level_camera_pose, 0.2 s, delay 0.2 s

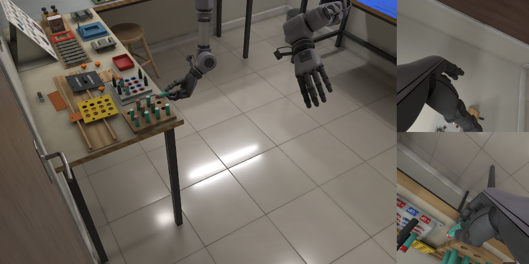R -157 968 1285, -87 0 -49, 0 100 0, 10, tips 14 34 124, 21 59 126, 5 59 125, -11 40 63, -27 38 57. L 318 652 826, 39 78 -49, 33 39 86, 96, tips 15 12 123, 26 -105 124, 5 -106 125, -16 -106 122, -40 -102 103. Base. Camera 1778, -1 69 73, 100 2 0
R461742571413500451500600500010t500500500i500500500m500500500r500500500l500500500 L579663457539578451533539586096t500500500i500500500m500500500r500500500l500500500 B500500500

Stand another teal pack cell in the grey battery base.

R461740571413500451500600500000t502519493i499488496m500493497r500500496l500500498 L580663457
